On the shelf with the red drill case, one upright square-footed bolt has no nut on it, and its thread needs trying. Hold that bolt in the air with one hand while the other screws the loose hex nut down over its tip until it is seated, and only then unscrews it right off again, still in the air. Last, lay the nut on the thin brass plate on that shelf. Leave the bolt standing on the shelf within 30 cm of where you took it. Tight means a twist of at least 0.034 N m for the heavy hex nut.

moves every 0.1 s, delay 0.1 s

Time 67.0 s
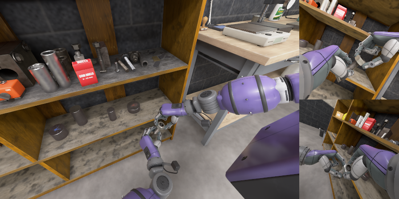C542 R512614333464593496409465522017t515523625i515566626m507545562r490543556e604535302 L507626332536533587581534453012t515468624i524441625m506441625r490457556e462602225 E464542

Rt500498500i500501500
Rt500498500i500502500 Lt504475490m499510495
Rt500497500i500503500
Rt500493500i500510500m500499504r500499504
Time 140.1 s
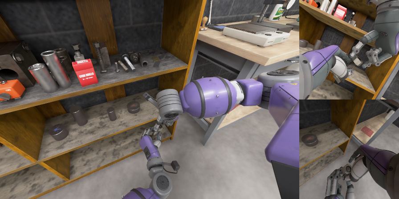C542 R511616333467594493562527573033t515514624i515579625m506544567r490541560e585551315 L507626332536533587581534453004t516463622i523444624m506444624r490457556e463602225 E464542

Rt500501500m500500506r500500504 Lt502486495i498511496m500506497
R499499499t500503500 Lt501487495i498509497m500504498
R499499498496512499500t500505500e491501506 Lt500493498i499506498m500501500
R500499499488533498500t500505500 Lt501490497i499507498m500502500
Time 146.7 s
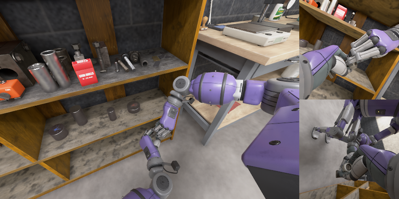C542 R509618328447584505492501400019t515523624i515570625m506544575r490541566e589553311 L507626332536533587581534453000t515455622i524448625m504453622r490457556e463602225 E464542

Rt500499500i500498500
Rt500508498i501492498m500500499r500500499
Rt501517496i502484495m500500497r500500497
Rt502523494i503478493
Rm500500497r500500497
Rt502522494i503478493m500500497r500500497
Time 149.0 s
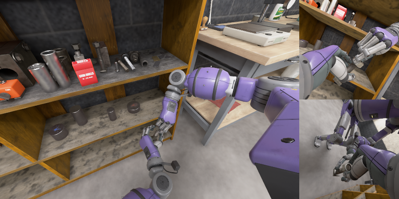C542 R511615330458591497495495400016t516525624i515566625m507545563r490543556e585554314 L507626332536533587581534453031t515478624i524432625m506433625r490460565e462602225 E464542

R502499505
R502501504t500522493
hold
R501500501 Lt500498500
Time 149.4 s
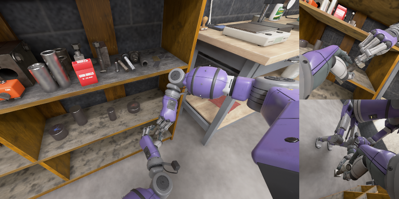C542 R512615332460592496496494400016t516525624i515566625m507545563r490543556e583555315 L507626331536533587581534453028t515475624i524432625m507432625r490460566e463602225 E464542

hold
hold
Lt500498500
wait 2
Rt501524492i505476491 Lt500499500i499503500m500503500
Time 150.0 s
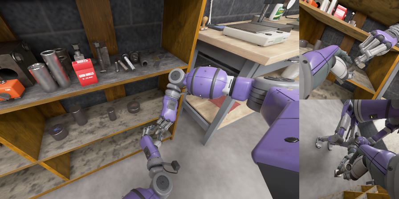C542 R513615333460592496496494400016t515525624i515567625m507545563r490543556e583555315 L507626331536533587581534453028t515475624i524432625m507432625r490460566e463602225 E464542

R501499501t501525492i505474491 Li499504500m500504500
Ri504474490 Lt501500500i500504500m500504500
Rt502525492 Lt500499500i500504500m500504500
Li500504500m500504500
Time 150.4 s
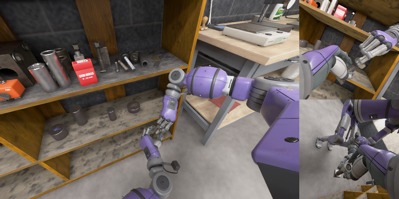C542 R513616333460592496496494400015t514525624i516567625m507545563r490543556e583555315 L507626331536533587581534453024t515476625i524436625m507436625r490460566e463602225 E464542

Lt500499500i500504500m500504500
Li500505500m500504500
Li500505500m500504500
Rt504526491 Li500505500m500505500
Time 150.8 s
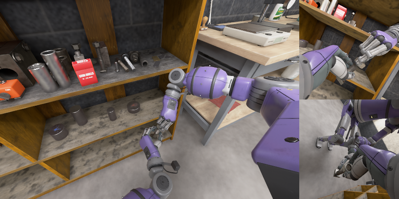C542 R513616333460592496496494400015t514525624i515566625m507545563r490543556e583555315 L507626331536533587581534453019t515475625i524442625m507441625r490460566e462602225 E464542

Li500505500m500505500
Li500500499m500505500
Li500499499m500505500
R500498499 Lt501485497i499506498m499503498r500500499
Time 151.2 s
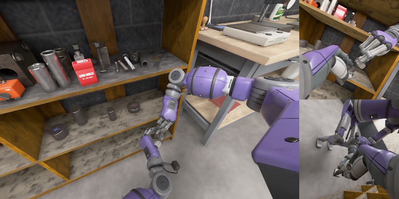C542 R513616333460592496496494400015t516525624i515566625m507545563r490543556e583555315 L507626331536533587581534453017t515477625i524444625m507446626r490460566e462602225 E464542

Lt502474493i498511497m499507495r500500497
Lt503468489i497514495m499511493
Lm499512493r500500497
Li496515494m498513493r500500497
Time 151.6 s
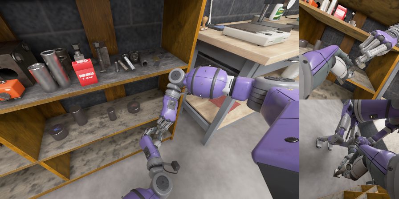C542 R513615333460592496496494400015t516525624i515566625m507545563r490543556e583555315 L507626331536533587581534453013t515474625i524445625m507446625r490460563e462602224 E464542

Rt501526491
Lr500500497
Lt502479494i498511496m501510495
Lt501494499i500503499m501503499r500500501
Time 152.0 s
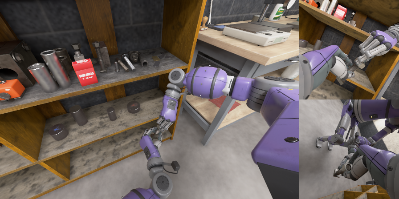C542 R513615333460592496496494400015t516525624i515566625m507545563r490543556e583555315 L507626331536533587581534453013t515474625i523445626m503446625r490460560e462602224 E464542

Lt500501500i500499500m501499500
Lt500501500i500498500m500498500
Lt500501500i500498500m500497500
Lt500501500i500497500m500497500
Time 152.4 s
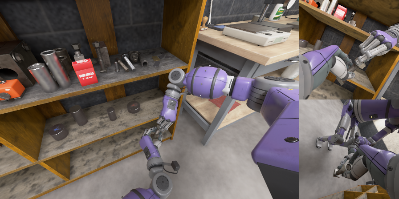C542 R513615333460592496496494400015t515525624i515566625m507545563r490543556e583555315 L507626331536533587581534453018t515476625i523443626m505444625r490460561e462602224 E464542

Lt500503499i500493500m500493500r500500501
Lt500501499i500492500m501492500r500500503
Lt500499499r500500504
Lt500498500m501497500
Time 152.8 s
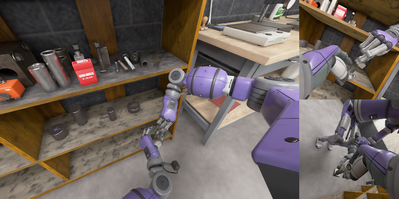C542 R513615333460592496496494400015t515525624i515566625m507545563r490543556e583555315 L507626331536533587581534453026t515479624i523437626m505438625r490460562e462602225 E464542

R499499500 Lt500498500m501499500r500500502
Lt500498500
Lt500498500
R500498500 Lt500498500
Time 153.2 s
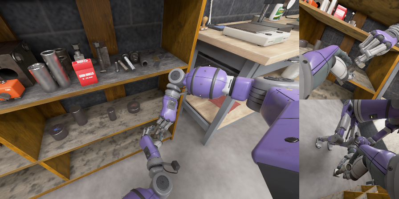C542 R512615333460592496496494400015t515525624i515566625m507545563r490543556e583555315 L507626331536533587581534453027t515477624i524434626m506435625r490460566e462602225 E464542

hold
Lt500498500
Rt500526492
hold
hold
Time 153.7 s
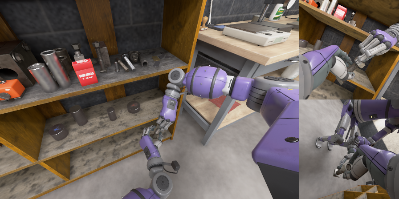C542 R512615333460592496496494400015t515525624i515566625m507545563r490543556e583555315 L507626331536533587581534453026t515475624i524434626m506435625r490460566e462602225 E464542

hold
Li500506500m500505500
hold
Li500507499m500505500
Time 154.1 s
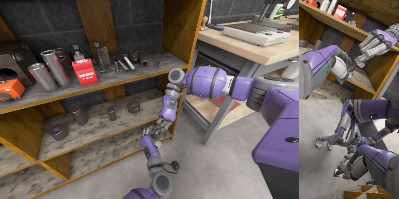C542 R512615333460592496496494400015t514525624i515566625m507545563r490543556e583555315 L507626331536533587581534453024t515475624i524435626m506436625r490460566e462602225 E464542

Li500507499m500505500
Li500506500m500505500
Li500501500m500505500
Lt500499500i500499500m500505500
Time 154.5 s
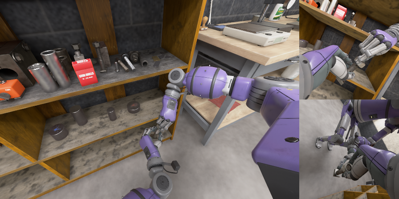C542 R512615333460592496496494400015t514525624i515566625m507545563r490543556e583555315 L507626331536533587581534453018t515476624i524443626m506443625r490460566e462602225 E464542

Lm500505500
Lt501489498i499507498m500503498
Lt501479494i498512496m499507495r500500498
Rt503526491 Lt502470490i497515495m499511493r500500497
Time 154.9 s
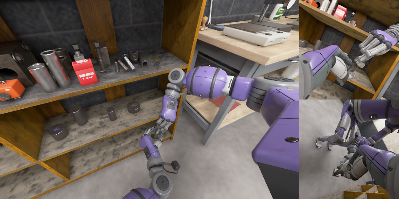C542 R512615333460592496496494400015t514525624i515566625m507545563r490543556e583555315 L507626331536533587581534453016t515476625i524443626m507446626r490460566e462602225 E464542

Lm499512493
Li496515494m499513493r500500497
Lr500500497
Lt503472490i497515494
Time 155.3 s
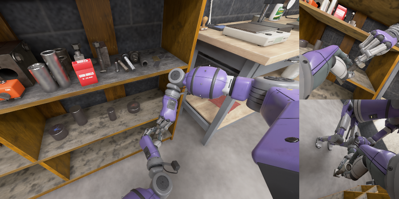C542 R512615333460592496496494400015t515525624i515566625m507545563r490543556e583555315 L507626331536533587581534453013t515473624i524445626m507446625r490460562e462602225 E464542

Lr500500497
hold
R500499500500500499500t501522493i504478492
R499498500499499495500t500518495i503481494 Lr500499498
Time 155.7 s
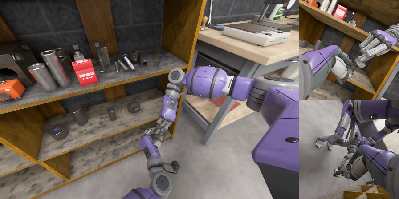C542 R512615333460592496496494400015t515525624i515566625m507545563r490543556e583555315 L507626331536533587581534453013t515473624i524445626m508446625r490460559e462602225 E464542

R498498500501491493500t500516496i503483495
R499499500509472496500t500515496i502485495
R500499499515454501500t500514497i502486496e479498511 Lr500499499
R501499499518447503500t500513497i502487496
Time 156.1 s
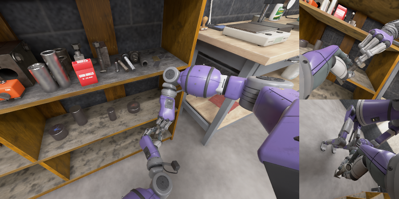C542 R512615333467594494512498401016t515525624i515567625m507545563r490543556e578556317 L507626331536533587581534453013t515473624i524445626m508446625r490459557e462602224 E464542

R501499499519445503500
R501499499519444503500t500512497i502488497 Lr499498499
R501499500519445503500
R501499500519446503500
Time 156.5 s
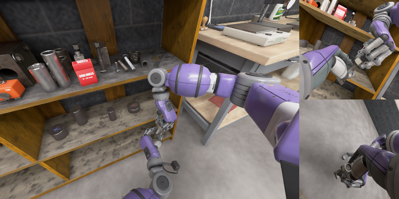C542 R513615332467594494576523439016t515524624i516567625m507545563r490543556e573555320 L507626331536533587581534453013t515473624i524445626m508446625r490458556e463602225 E464542

R501499500519446503500
R501499500519445503500
R501499500519446503500t501511498i501488497e521488493
R501499500518447503500
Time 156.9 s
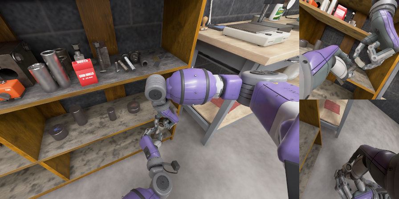C542 R513615333467594494593533518016t514525624i516567626m507545563r490543556e577553319 L507626332536533587581534453013t515473624i524445626m508446625r489456555e463602225 E464542

R501499500516454503500
R500499500509473502500
hold
hold
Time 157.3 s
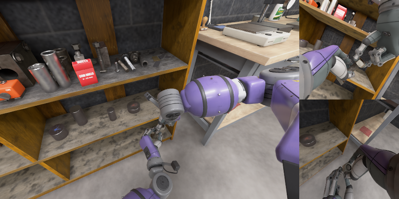C542 R513615332468594494562526574016t515525624i515568626m507545563r490543556e586548315 L507626332536533587581534453013t515474624i524445626m508446625r489456555e462602225 E464542

hold
R501500500t501506499i501493498
Rt500501500i500499500
R500500500t500499500i500501500
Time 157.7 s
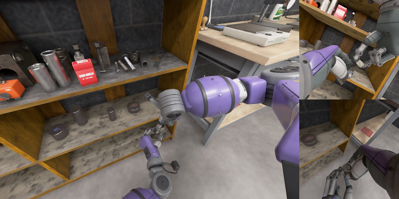C542 R513615332467594494562527574017t515525624i515568626m507545563r490543556e586548315 L507626332536533587581534453013t515474624i524445626m508446625r489456555e462602225 E464542

Rt500499500i500501500 Lt504472490
Rt500498500i500501500
Rt500497500i500502500
Rt500493500i500508500m500499503r500499503
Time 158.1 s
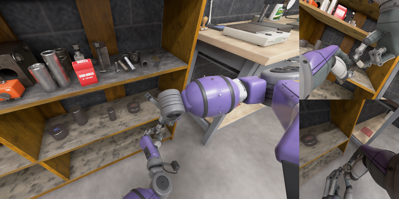C542 R513615333467594494562527574020t514523624i515570626m507545563r490543556e586548315 L507626331536533587581534453013t515474624i524445626m508446625r489456555e463602225 E464542

Rt501492500i501511499m500499506r500498506
Ri501507499r500498508
Ri500502500m500500506
Rm499500506r500500504 Lt506471490
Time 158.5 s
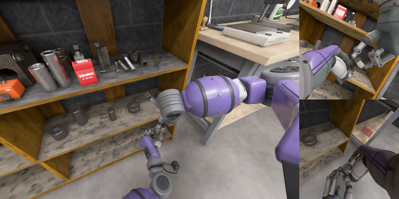C542 R513615333467594494562527574031t515515624i516580625m507544568r490540562e586548315 L507626332536533587581534453013t514474624i524445626m508446625r489456555e463602225 E464542

hold
Rr500500502
R500499501m500500501
R499499501498508499500
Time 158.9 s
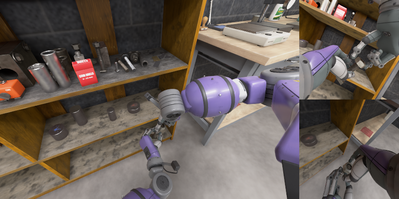C542 R513615333467594494562527574032t515515624i515579626m506544573r490540566e586548315 L507626332536533587581535453013t515474624i524445626m508446625r489456555e463602225 E464542

R500499501491527498500
R500500500485543497500
R500500500483550497500e475508511
R499500500482552497500
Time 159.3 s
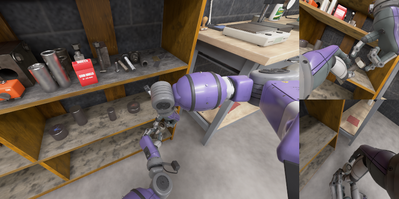C542 R513615333467594494587533538032t515515624i515579626m506544574r490540566e581551317 L507626332536533587581535453013t515474624i524445626m508446625r489456555e463602225 E464542

R500500500482552496500
R500500499482552496500
R500500499482552496500
R500500499482552497500
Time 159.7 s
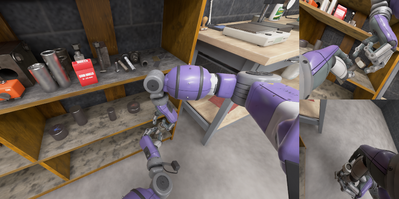C542 R513615333468594494588528461032t515515624i515579626m506544574r490540566e573554320 L507626332536533587581534453013t515474624i524445626m508446625r489456555e463602225 E464542

R500500499482552497500
R500500500482552497500
R500500500482552497500e515499494
R500500500482551497500
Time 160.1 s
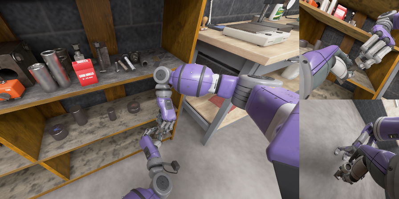C542 R513615333468594494537507407032t515515624i515579626m506544574r490540566e574556319 L507626332536533587581534453013t515474624i524445626m508446625r489456555e463602225 E464542

R500500499482552497500
R500500499482552497500
R501500500483551497500
R501499500485544497500
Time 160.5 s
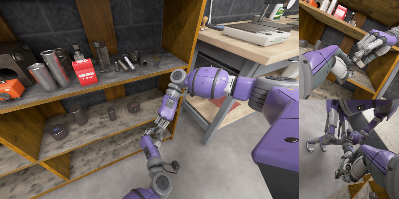C542 R513615333468594493465482408032t515515624i515579626m506544574r490540566e584555314 L507626331536533587581535453013t515474624i524445626m508446625r489456555e462602225 E464542

R501500500491526499500 Lt507471490
R500500499
hold
hold
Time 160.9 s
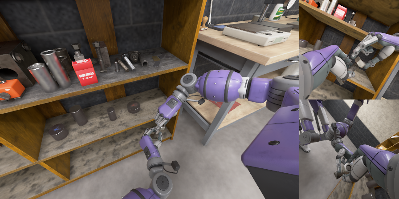C542 R513615333467594493438473427032t515515624i515579626m506544574r490540566e591551310 L507626332536533587581535453013t516474624i524445626m508446625r489456555e463602225 E464542

hold
Rt500502500i500498500
Rt500505500i500495500
R499500499i500495500
Rt500504500i500494500
Rt500504500i500494500
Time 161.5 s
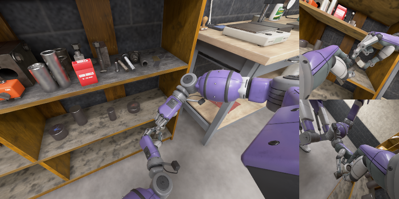C542 R513615333467594493438473426026t515518624i515576626m506544574r490540566e592551310 L507626331536533587581535453013t516474624i524445626m508446625r489456555e463602225 E464542

Rt500504500i500494500
Rt500504500i500494500
Rt500499500i500493500
Ri500493500
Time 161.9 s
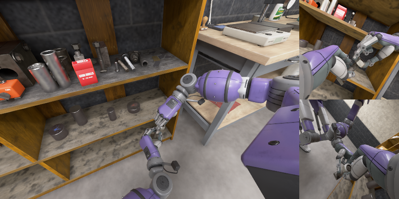C542 R513615332467594494438473426020t515521625i515569626m506544574r490540566e591551310 L507626331536533587581535453013t516474624i524445626m508446625r489456555e462602225 E464542

hold
Rt500507499i500496498
Rt501513498i501493497m500500498r500500497
Rt501516497i502490497m500500497
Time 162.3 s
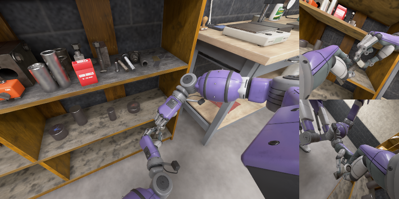C542 R513615332467594493438473426019t515519625i515564626m506544574r490540566e591551310 L507626332536533587581535453013t516474624i524445626m508446625r489456555e463602225 E464542

Rr500500497
Rt500513498m500500497r500500497
Rt500512498i501488497m500500497
R500500500501499500500m500500497r500500497
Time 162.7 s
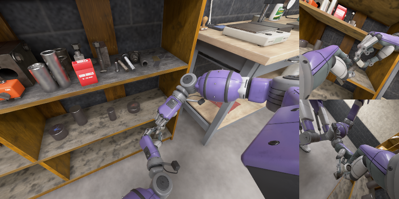C542 R513615332467594494438473426017t515523624i516565626m506544571r490540562e591551310 L507626331536533587581535453013t516474624i524445626m508446625r489456555e463602225 E464542

R500500500506484501500
R500500500513464502500t501512497m500500497r500501497
R500500500517451503500
R500500500518447503500e468506517 Lt504471490m498512494
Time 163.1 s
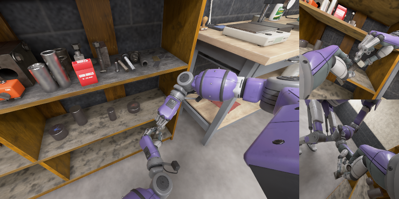C542 R513615332467594494457479412017t515523624i515565626m506544567r490541559e587554312 L507626332536533587581535453013t516474624i524445626m508446625r489456555e462602225 E464542

R501500500518448503500m500500497r500501498
R501499501518448503500
R500500501519447503500
R500500501519447503500
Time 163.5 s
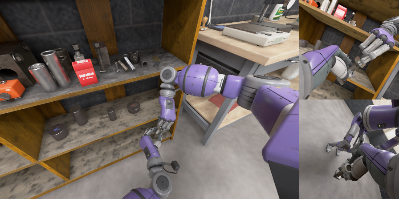C542 R513615332467594493529504404017t516523624i515565626m506544564r490542556e577556318 L507626332536533587581534453013t516474624i524445626m509446625r489456555e463602225 E464542

R500499500519448503500
R500499500519447503500
R499499501518448503500t500511498i502488496m500501499r500501500
R499500501518447503500 Lm496513493
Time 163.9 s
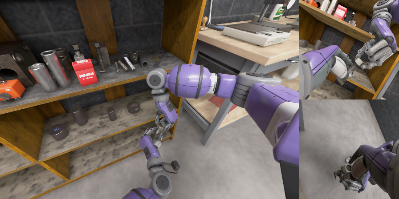C542 R513615333467594494584526453017t516523624i515565626m506544563r490542556e573555320 L507626332536533587581534453013t516474624i524445626m509446625r489456555e463602225 E464542

R500499501518448503500
R500499500519448503500e519488495 Lm498511494
R500499500518449504500 Lm503507497
R499499500517450504500
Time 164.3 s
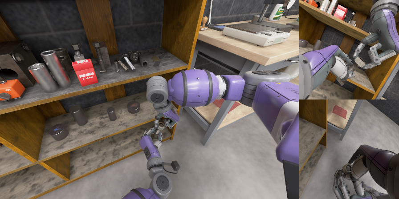C542 R513615333468594494592533521017t516523624i515565625m506545562r490543556e578552318 L507626332536533587581534453013t516474624i524445626m502447625r489456555e463602225 E464542

R499499500512466502500 Lm501509495
R500499499505485501500 Lm499511494
hold
R500500500
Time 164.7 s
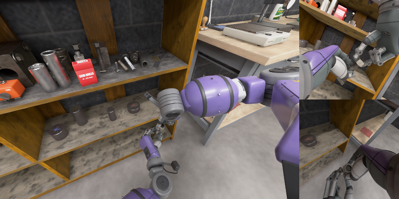C542 R513615333468595494562526574017t515523624i515565625m506545562r490543556e586548315 L507626332536533587581534453013t516474624i524445626m505446626r489456555e462602225 E464542

Rt501510498i502490497 Lt504471490m501510495
Rt500504499i500496499
Rt500499500i500501500
hold
